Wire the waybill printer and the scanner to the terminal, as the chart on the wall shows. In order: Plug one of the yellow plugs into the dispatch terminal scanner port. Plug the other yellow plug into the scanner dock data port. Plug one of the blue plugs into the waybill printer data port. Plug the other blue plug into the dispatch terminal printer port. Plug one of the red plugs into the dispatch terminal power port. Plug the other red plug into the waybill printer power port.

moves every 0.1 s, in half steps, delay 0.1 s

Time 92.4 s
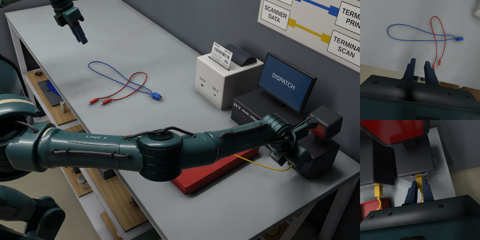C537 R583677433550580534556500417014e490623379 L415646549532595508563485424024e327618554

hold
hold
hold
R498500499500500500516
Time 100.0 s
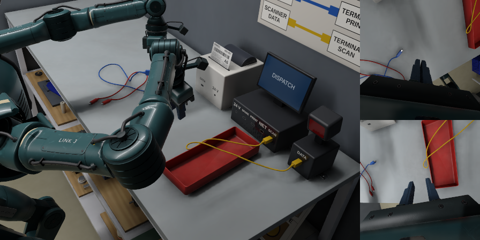C537 R499647447514595530562515423030e481604357 L483656512505597474492475404003e408617517

R499498502502500501505 L511480483476470501500e494496506
R494494513506502502500 L515478484477472499500
R490486527515504503500 L519478486476470497500
R483478546523506505500 L523480486476470497500
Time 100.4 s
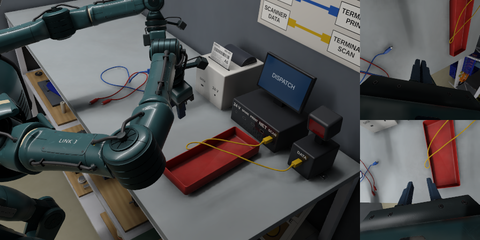C537 R498646449513594533562518423035e481604357 L485651508512591459512458410003e407617519

R478474557531508508500 L525480490477470495500
R473470564536508507500 L526480488475470494500
R474466566537508505500 L524482489477470492500
R474466566536508507500e502494508 L520484487477470492500
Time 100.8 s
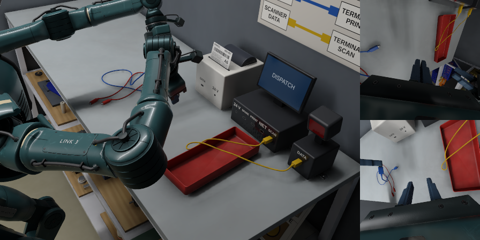C537 R494640461512585552556538426035e481604358 L491647506526582448529443423003e405619521

R475466565536510507500 L516486486478470493500
R476466563537510505500 L510488488479472491500
R477470566536508504500 L509488489481474493500
R484488573529506502500 L505490492484482495500
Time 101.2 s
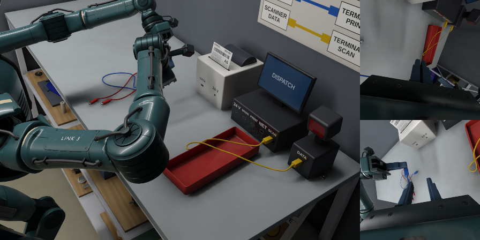C537 R488633475513569571550558435035e482604360 L493644503542571444540430441003e400625529

R492508576522506502500 L504494493488488497500
R501520562513504501500e513494546 L502498497
R505522541e508494536 L500498500498498499500
R504514519
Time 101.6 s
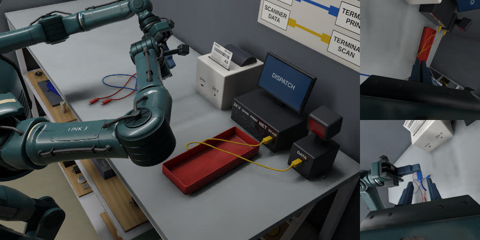C537 R487634489514559580547567442035e485603369 L494643502547567442543425449003e397628532

hold
L501500498
R501500498
hold
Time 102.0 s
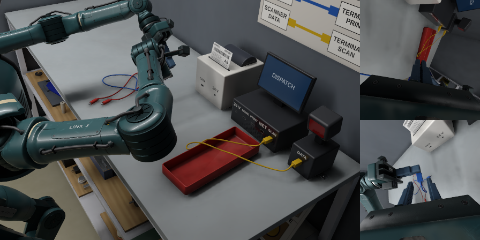C537 R487635490514559580547567443035e485602372 L494643502547566442542425449003e396628532

hold
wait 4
R503508514
R505516525501500498500
R507520530501502498500
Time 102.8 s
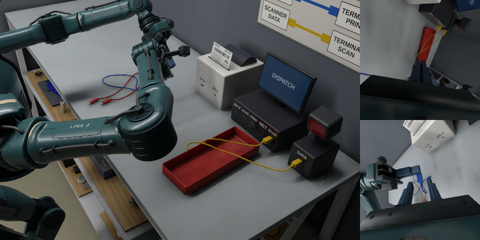C537 R488636492514558580547567443035e485602372 L494643502547567442542425449003e396628532

R505520529501502498500
R503516525 L500500500
R504514519
R502508511
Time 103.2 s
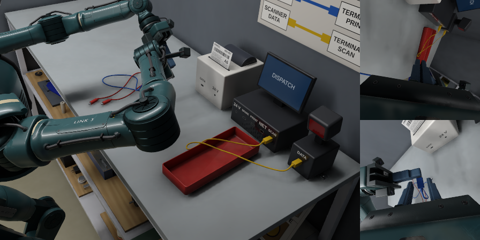C537 R489640498515558580547567443035e487603378 L494643502547567442542425449003e396628532

hold
R500500500
R500500500500500500465
hold
hold
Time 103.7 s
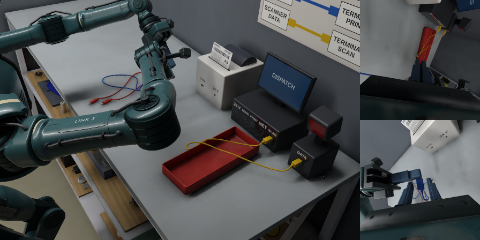C537 R489641499515558580547567443033e487603380 L494643502547567442542425449003e397628532

hold
hold
hold
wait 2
L500500500500500500517
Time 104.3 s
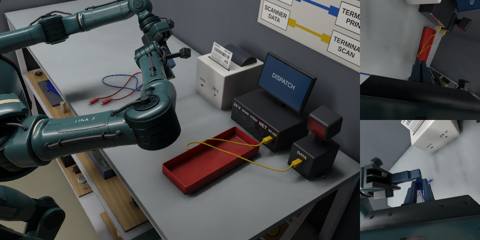C537 R489641499515558580547567443016e487603380 L494643502547567442542425449003e397628532

hold
hold
hold
hold
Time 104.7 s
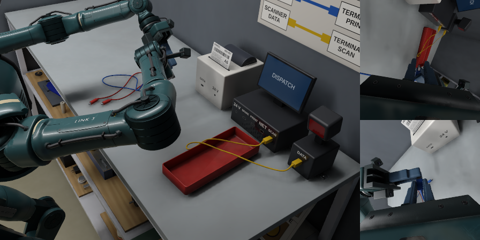C537 R489641499515558580547567443016e487603380 L494643502547567442542425449020e397628532

hold
L493492507
L482478521
L464466538504498500500e467480529
L439464554511498502500e448474545
R500506493497500498500 L421476561517498504500
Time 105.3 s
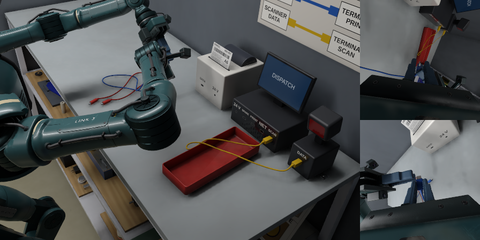C537 R489641499515558580547567443016e487603380 L490639506548567443543426448020e393626535

R502516482490502494500 L409494560523496505500
R505530470483502486500 L402510556526494507500
R506542457474504481500e494482494 L397518557529494507500
R509550453469504478500 L399520557529494507500
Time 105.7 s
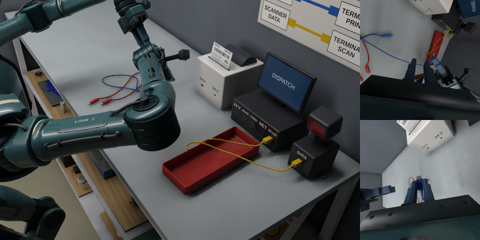C537 R489645495519562576550560438016e487603379 L472637518547577456547436439020e377623547

R509554456466504478500 L399518557528494508500
R509558470466504478500 L399518557528494511500e417488523
R510558492467504477500 L397518557528496511500e413486518
R512558526469506478500 L398518556528496511500e411488512
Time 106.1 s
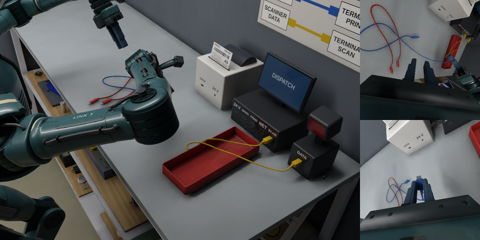C537 R491656487532574559556536425016e486600382 L451641530544586475553453430020e358622554

R513560561471506479500 L397518557527494513500
R516558586472504480500 L397518557527494513500
R518552595478502483500 L403516554525494513500
R525544599484502488500e466528623 L417512544521494511500
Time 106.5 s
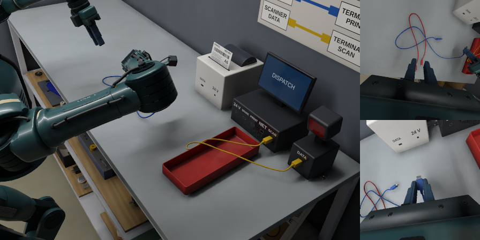C537 R494668497546579541556510418016e484599406 L429645542538592495559472424020e339621555

R535532601493500493500e465536606 L439508532516496508500
R547522597498500496500 L463504521510498506500
R554516579 L485502509
R551514561
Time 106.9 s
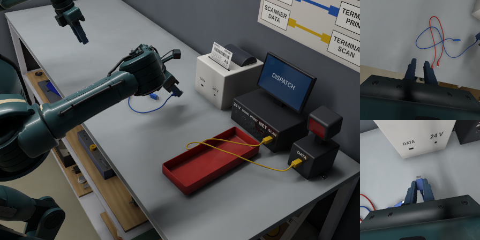C537 R501675518551579534556499417016e478607428 L415646549532594508563485424020e328621554

R547510542 L501500498500500500500
R532504525
R517500511
L500500500
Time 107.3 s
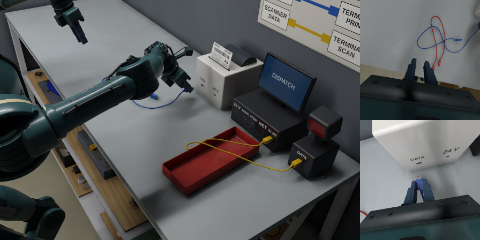C537 R510678527551579534556500417016e474615436 L415647549532595508563486424020e328621554

hold
hold
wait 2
R504500500
R511498502
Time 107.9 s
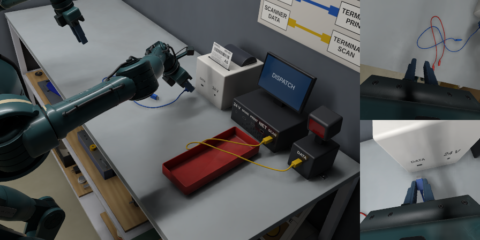C537 R511678528551579534556500417016e474616437 L415647549532595508563485424020e328621554

R512498503
R511498502
R509498504
R509498504
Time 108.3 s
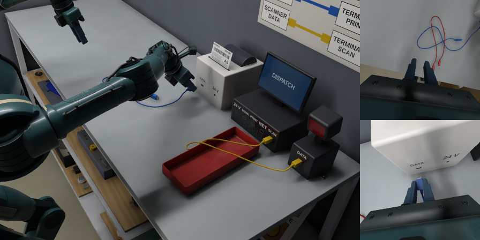C537 R513677528551579534556500417016e474617437 L415647549532595508563485424020e328621554

R511498502
R511498502
R511498505
R510498506
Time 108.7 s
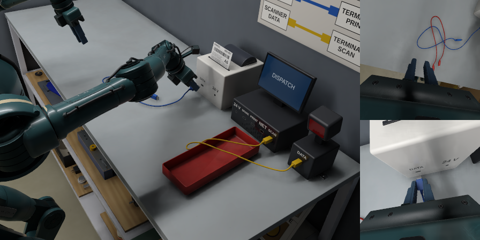C537 R516677528551579534556500417016e474618438 L415647549532595508563485424020e328621554

R510500506
R508500505
R508500505
R510500506
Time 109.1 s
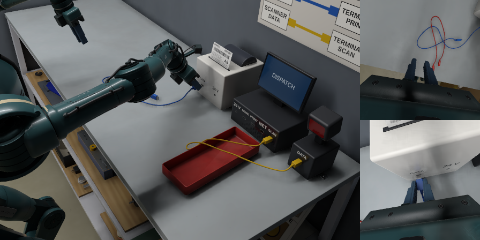C537 R517677530551579534556500417016e473619439 L415647549532595508563485424020e328621554

R510500506
R512500508
R515500510
R517500511
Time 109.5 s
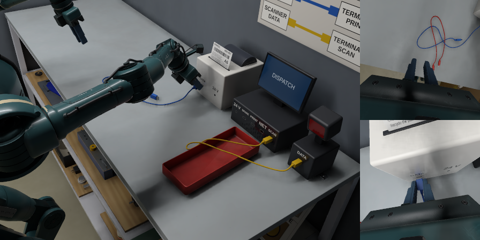C537 R519677530551579534556500417016e471621441 L415646549532595508563486424020e328621554

R519500512
R519500512
hold
hold
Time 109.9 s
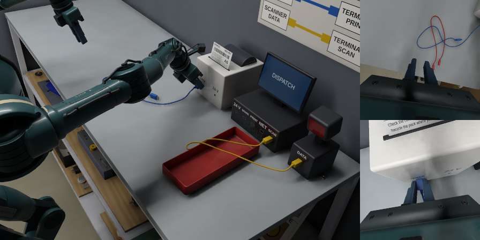C537 R520677531550580533556500417016e470622443 L414646549532594508563486424020e328621554

hold
R512500508
R507500504
R502500501e507488493
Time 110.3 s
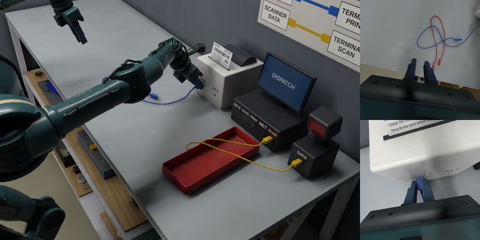C537 R520677531550580533555499417016e470622443 L414646549532594508563485424020e328621554

R498500499e506488490
R498500499e503492495
hold
R498500499 L500500500
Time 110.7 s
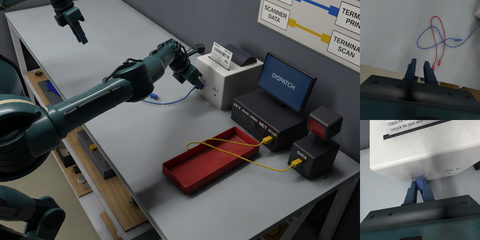C537 R520677531551579534556500417016e471620441 L415647550532595508563485424020e328621554

hold
hold
R498500499499500502516
hold
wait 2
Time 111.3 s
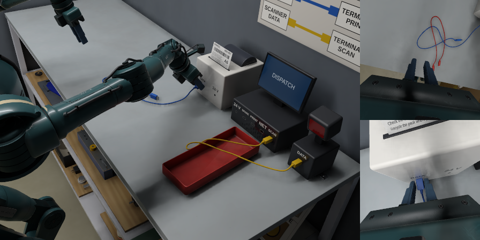C537 R519677531551579534556500417027e471620441 L415647550532595508563485424020e328621554

R494490494 L507502497500504500494
R484472485 L520506491501512503500
R473454464499500502500 L534510484503520507500
R465446440498498506500 L547512478503528509500
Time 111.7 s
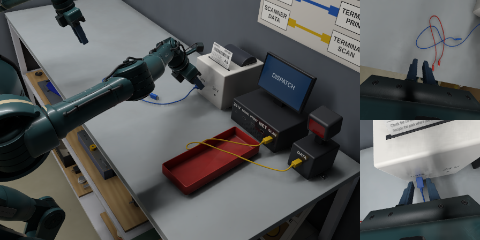C537 R518674530551579534556500417032e472617439 L416647549531595507560486421014e330621555

R467450415498496511500e544434409 L557514475505534510500
R474462400497496512500e541444398 L561516472505536510500
R479470392496496517500e536456392 L561516472506536509500
R479472389495496518500 L561518472506536509500
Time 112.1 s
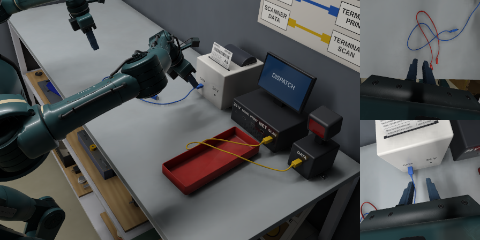C537 R511664514546582534557502418032e481604421 L428650544525597504541493409014e344621555

R480472387495496516500 L561516472506538509500
R480472390495494516500 L561516472506538509500
R480472390494494517500 L561516475506536509500e571494482
R479470389495494518500 L562518473507536507500e569490478
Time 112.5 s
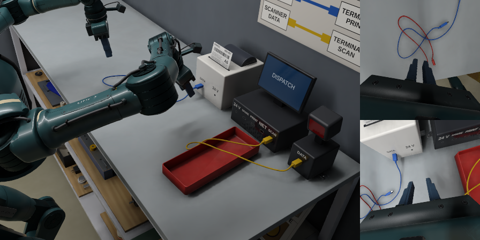C537 R507658491535587534560507420032e486599398 L440653538519598502516499401014e360621553

R479470389496496517500 L562516473510536506500
R480472390495496516500 L561516475510536506500
R481472393495494516500e483510401 L561514475508536505500
R481472395495494516500 L561514475509536504500
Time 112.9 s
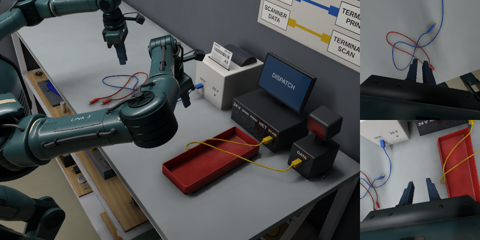C537 R503652468524591532561511422032e485600375 L454657533514599503489505401014e375619547

R485476409494496513500 L561514475511536502500
R488482433495498511500 L563516476512536503500
R493490460497498508500 L563520476512536503500
R497496482 L564524474511538502500
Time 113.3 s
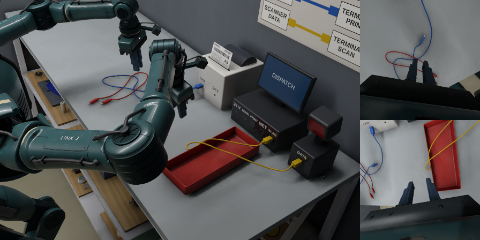C537 R499647449515594530563515423032e481604358 L466660528512599507463511408014e388619539

L556540479509534501500
L546560487508524503500
L530568493506514502500
L515558498
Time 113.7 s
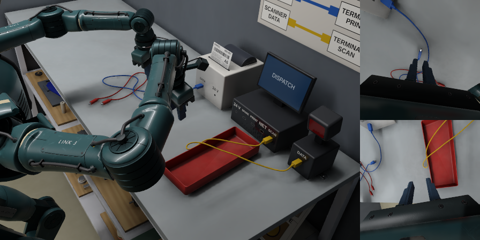C537 R499646447513594530563515424032e481604357 L478669523512599511442516420014e399622530

L504538500
L499516502
L500504500
hold
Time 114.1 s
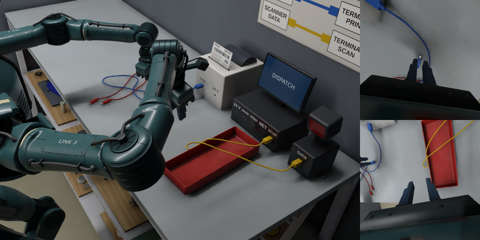C537 R499646447513594530563515424032e481604357 L480677523512598512440517422014e400627529

hold
L508514495499498502500
L517530492498496503500
L519542493497494505500
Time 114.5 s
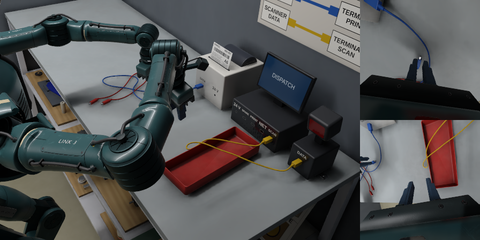C537 R499646447513594530563515424032e481604357 L481679523511599512441516421014e400627528

L514540497500494504500e523512472
L509536501e511508483
L506528502500500500500
L502518504
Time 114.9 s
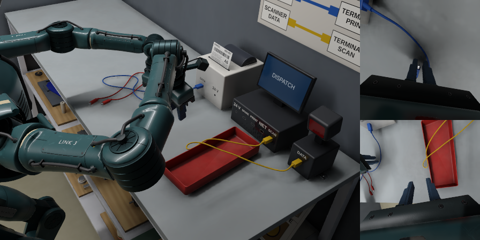C537 R499647447513594530563515424032e481605357 L484687522509599512443515419014e405630522

hold
hold
L500502500500500500486
hold
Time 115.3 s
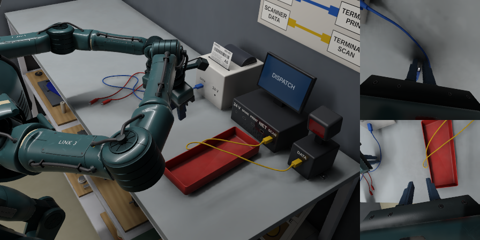C537 R499646447513594530563515424032e481605357 L484688523509599511443514419013e405631522

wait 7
L500502500
hold
hold
L498478499
L497452498
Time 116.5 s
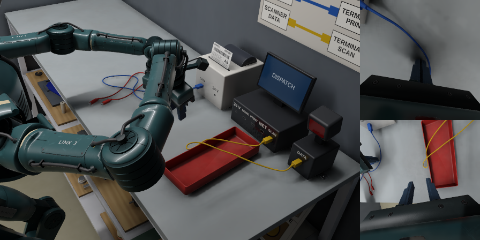C537 R499646447513594530563515424032e481605357 L484689522508599511443514419003e405631522

L497420493497496501500
L497406491493490503500
L500414486488482504500
L502434482482476505500
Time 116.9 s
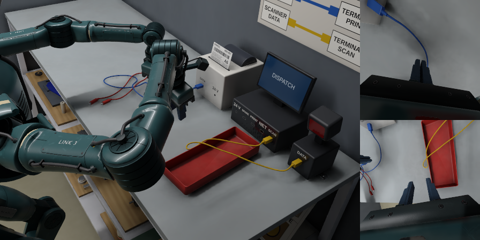C537 R499646447513594530563515424032e481605357 L484674521508599509445512417003e405625522

L500452478477472507500
L497464479477470507500
L494472480477470507500
L492474478477470507500
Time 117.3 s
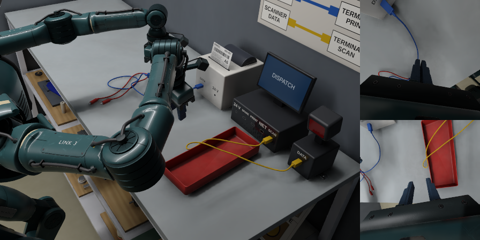C537 R499647447513594530563515424032e481605357 L483663517503600495462497407003e408620517

L492476478478470505500
L495478478476470504500
L499478480477470502500
L503478481477470502500
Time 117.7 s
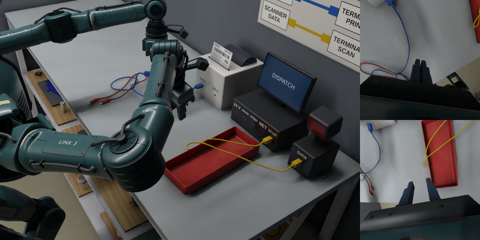C537 R499647447513594530563515424032e481605357 L482658513503598479484480403003e408619517

L507478481476470501500e495496508
R499500502500500500503 L511480483477470499500
R494494513506502502500 L516480486478470498500
R489486528515504503500 L519480486476472497500
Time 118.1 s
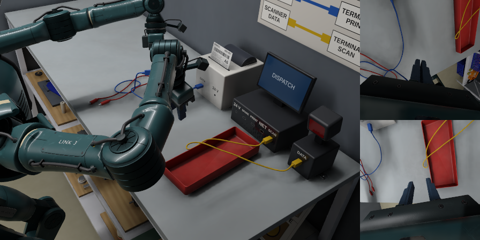C537 R499646447513594530563515424033e481604357 L484653509508593464505464407003e406619519

R483478546523506505500 L522480488476470497500
R477472559531508508500 L524480489476470497500
R472470565536510507500e500494504 L524480492477470495500
R474468566536510507500 L524482489477470492500
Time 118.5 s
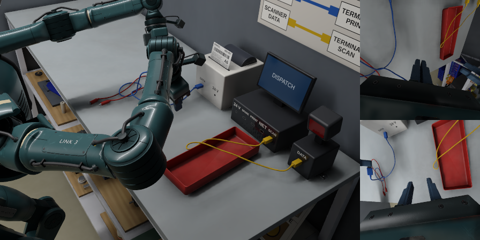C537 R496642456512589544559529425035e481605358 L488649506520585452523448418003e405620521

R474466566536508507500 L519484489477470492500
R476464568537508505500 L515486488477470492500
R477466566536510504500 L512486489479472491500
R476470568536510504500 L510488488481476493500
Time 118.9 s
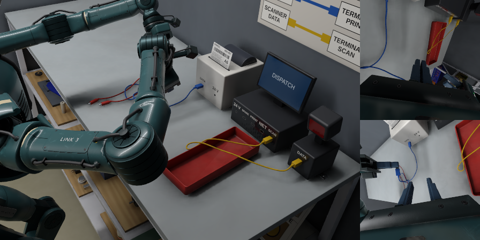C537 R490635470512575565552551431035e482604360 L492645504536575444536434434003e401626527

R484488573531506503500 L508490491484482495500e483514520
R493508574522504502500 L506494494489488498500
R501520562512504500500 L503498499496492500500
R504524543504502500500e508494539 L500500500
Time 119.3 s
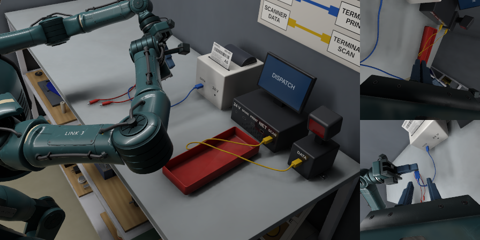C537 R487632485514560579548566441035e484603367 L494643502546567442542426448003e397629531

R504516519
hold
R500500500
hold
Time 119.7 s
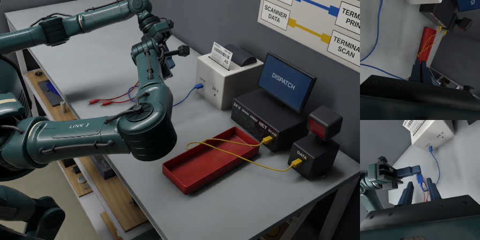C537 R487636490514559580547567442035e485602372 L494643502547567443543426449003e397630532

hold
R502506511500498500500
R505514522
R504518527501498498500
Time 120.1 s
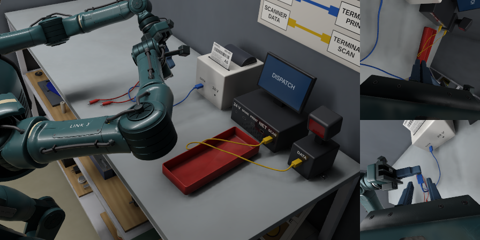C537 R487636492513559580547567443035e485602373 L494643502547567443543426448003e397630532

R504520527
R504516524
R503514518
R501508510
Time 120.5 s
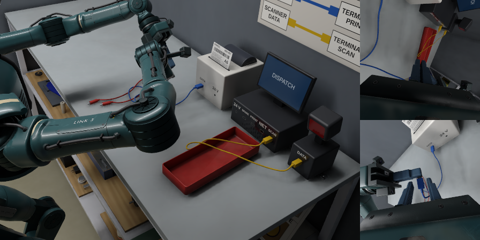C537 R488640497513558580548567443035e487603378 L494643502547567443543426448003e397629532

hold
hold
R500500500500500500465
hold
hold
